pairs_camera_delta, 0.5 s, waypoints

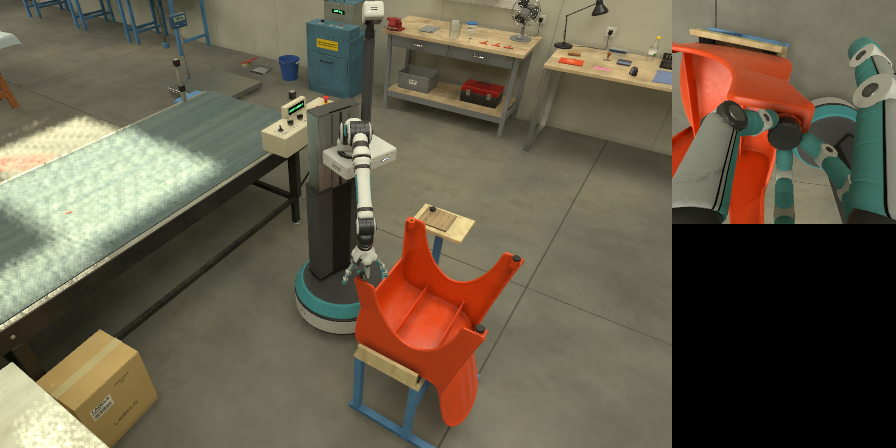R 114 206 1913, 0 78 62, -23 -60 76, 29, tips 0 -23 146, 90 -29 145, 14 19 146, -12 18 147, -88 -29 146. Base. Camera 1840, 0 -78 -62

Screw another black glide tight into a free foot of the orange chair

position x=-1 y=-2 z=-2 rotation rx=+0.2 ry=-25.2 rz=-20.0 grip=+7 thumb thumb_x=+0 thumb_y=-4 thumb_z=-1 index index_x=+1 index_y=+0 index_z=+0 middle middle_x=+3 middle_y=+4 middle_z=+0 ring ring_x=-3 ring_y=+4 ring_z=-1 little little_x=+0 little_y=+0 little_z=+0 | base forward=+0 left=+0 turn_left=+0.0
